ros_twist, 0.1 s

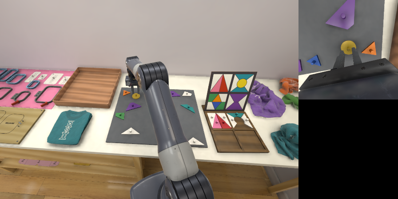R 690 32 53, 0 0 -100, 28 96 0, 25. Base. Camera 19 131 690, 66 -19 -73, -28 -96 0

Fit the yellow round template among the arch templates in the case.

twist: {linear: {x: 0.004, y: 0.007, z: -0.008}, angular: {x: 0.00, y: 0.00, z: 0.00}}
gripper: {position: 0.025}
cmd_vel: {linear: {x: 0.000, y: 0.000}, angular: {z: 0.00}}
